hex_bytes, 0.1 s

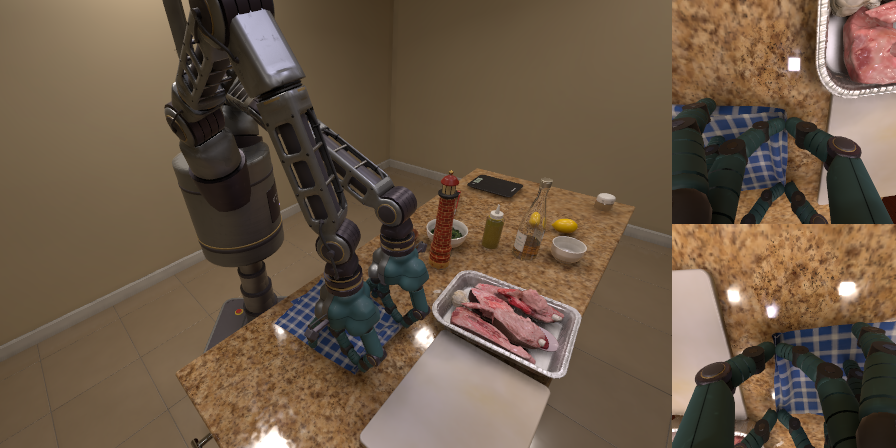R 3 728 515, 6 100 -7, -70 9 71, 0, tips 0 -29 231, 37 124 232, 0 -3 231, -37 125 232. L 140 721 632, 7 100 -6, 70 -9 -71, 0, tips 0 17 232, 37 -125 232, 0 -10 235, -37 -124 232. Camera 1679, -3 53 84, 100 6 0

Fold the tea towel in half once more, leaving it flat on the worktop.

801801800800800800FFF8008008008008008008008008008008008007FF7FF800800800800FFF800800800800800800800800800800800800
